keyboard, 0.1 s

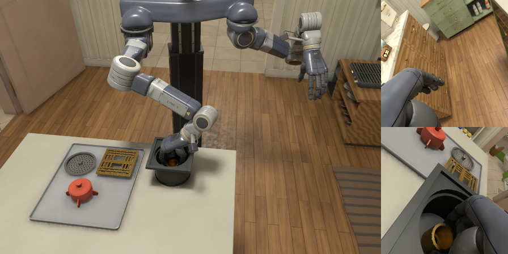R -71 856 807, 0 100 -1, -99 0 13, 25, tips 16 20 124, 14 74 126, 6 45 62, -10 43 56, -22 42 51. L 426 679 1024, 0 100 0, -13 0 99, 96, tips 15 12 123, 21 -106 124, 4 -106 125, -13 -107 122, -28 -104 102. Base. Camera 904, -1 65 76, 100 1 0

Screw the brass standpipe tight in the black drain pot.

R> q4 z5 thumb 0 -2 0 index 0 2 0
